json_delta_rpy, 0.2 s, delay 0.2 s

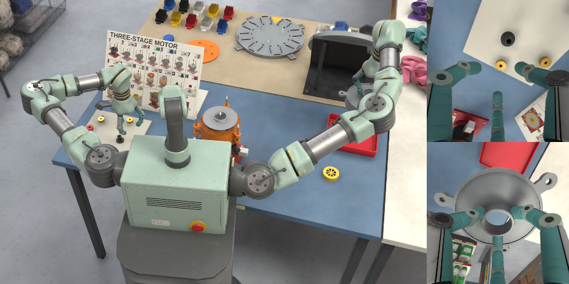R 459 -569 1145, 0 0 -100, -32 -95 0, 43, tips 0 -29 145, 25 14 145, -26 15 145. L 458 280 909, 0 0 -100, 64 76 0, 57, tips 0 37 146, 31 -18 146, -32 -19 147. Base. Camera -789 -188 2211, 67 8 -74, 11 -99 0

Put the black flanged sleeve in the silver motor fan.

{"right": {"position": {"x": 0.0, "y": 0.4, "z": 0.2}, "grip": 0.20}, "left": {"position": {"x": 0.5, "y": 5.8, "z": -3.6}, "grip": 0.41}}
